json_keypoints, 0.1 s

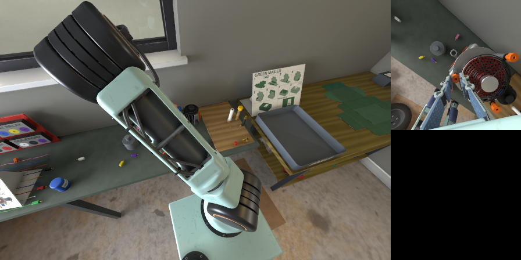R 544 197 1054, 0 0 -100, 79 -62 0, 23. Base. Camera -9 111 1539, 57 -20 -79, -33 -94 0
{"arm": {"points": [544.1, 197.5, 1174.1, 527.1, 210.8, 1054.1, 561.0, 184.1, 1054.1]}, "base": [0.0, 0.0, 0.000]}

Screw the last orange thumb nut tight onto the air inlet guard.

{"arm": {"points": [542.1, 198.3, 1175.2, 535.5, 204.3, 1055.1, 550.7, 191.3, 1055.3]}, "base": [0.0, 0.2, 0.000]}
